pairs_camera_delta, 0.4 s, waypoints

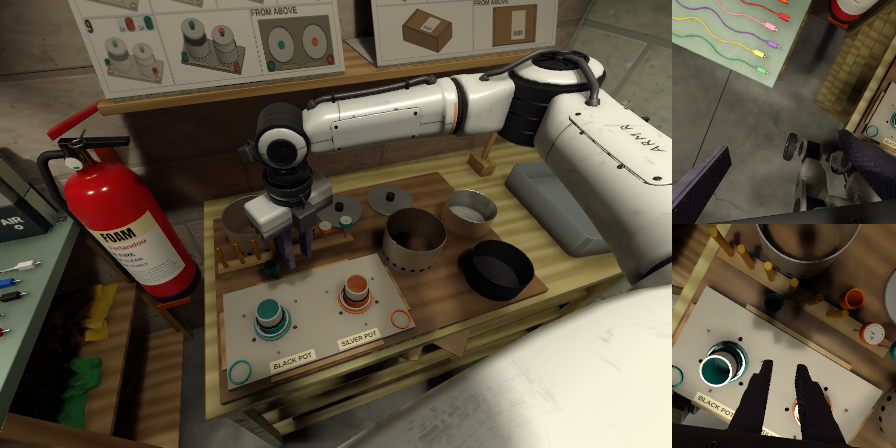R -73 61 539, -3 65 76, 76 -48 44, 27. L -447 107 134, 0 68 73, 63 -57 53, 128. Base. Head -26 47. Camera 1328, 0 -68 -73

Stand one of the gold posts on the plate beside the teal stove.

R: position x=-149 y=-37 z=+18 rotation rx=+5.6 ry=+12.8 rz=+19.1 grip=-6 | L: position x=+0 y=-1 z=-1 | base forward=+0 left=+0 turn_left=+0.0
